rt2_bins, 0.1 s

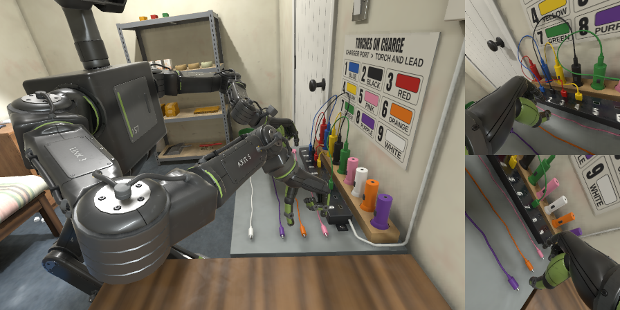R 528 -141 848, 3 -22 -98, 92 39 -6, 48, tips 15 4 124, 15 90 125, 6 43 74, -10 40 66, -21 39 59. L 528 178 886, 40 -8 -91, -66 -71 -23, 10, tips 15 -29 124, 15 -65 126, 6 -43 74, -10 -40 66, -22 -39 60. Base. Camera 446 -584 1241, -16 88 -44, 99 12 -11

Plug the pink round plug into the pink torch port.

0 128 130 127 126 130 129 126 128 128 128 128 128 128 128 128 128 128 128 128 128 128 128 128 128 128 128 128 128 227 128 128 128 128 128 128 128 128 128 128 128 128 128 128 128 128 128 128
